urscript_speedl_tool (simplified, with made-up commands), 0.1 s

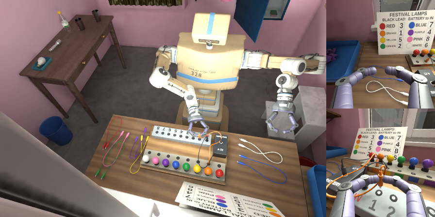R 105 954 512, 11 11 -99, -99 0 -11, 4, tips 0 -11 130, 0 10 131. L 447 808 430, -20 54 -81, -97 0 24, 17, tips 0 17 130, 0 -16 131. Base. Camera 1048, -8 80 60, 99 10 0

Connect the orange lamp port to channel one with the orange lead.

right: speedl(in_tool([-0.019, -0.006, 0.008, 0.00, 0.00, 0.00]), a=5)
right: rq_move(255)
right: set_thumb([0.000, 0.000, 0.000])
right: set_index([0.000, 0.000, 0.000])
left: speedl(in_tool([0.000, 0.000, 0.000, 0.00, 0.00, 0.00]), a=5)
left: rq_move(221)
left: set_thumb([0.000, 0.000, 0.000])
left: set_index([0.000, 0.000, 0.000])
set_base([0.000, 0.000, 0.00])
